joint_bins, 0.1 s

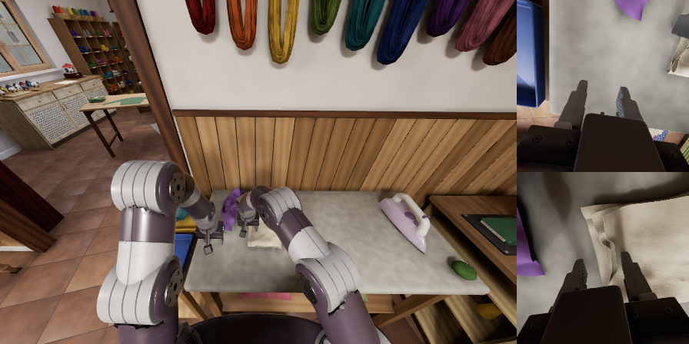R joints -30 49 18 71 -10 36 38, 520 48 885, 13 -5 -99, 0 -100 5, 50. L joints -2 27 4 126 -2 17 4, 410 186 960, 9 0 -100, 1 -100 0, 43. Torso joints 737. Base. Camera 40 12 1626, 78 0 -63, 0 -100 1

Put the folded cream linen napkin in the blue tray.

128 127 128 129 134 126 123 144 128 128 128 128 128 128 128 117 128 128 128 128
